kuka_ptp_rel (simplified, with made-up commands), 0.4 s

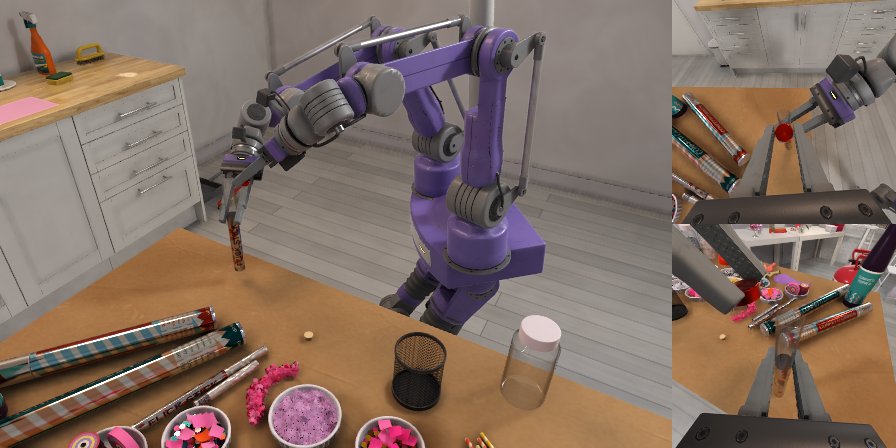R joints -30 26 99 47 49 113, 526 292 166, 23 81 -55, 96 -27 0, 21. L joints 33 -3 85 50 66 105, 488 305 265, 65 -36 -67, -49 -87 0, 26. Torso joints 299. Camera 401 1168 712, -9 -83 -55, -99 11 -1

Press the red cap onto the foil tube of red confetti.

R: GRIP(0.0)
L: PTP_REL {A1 -2.38, A2 1.52, A3 -0.27, A4 -0.74, A5 -1.80, A6 1.73}
L: GRIP(0.0)
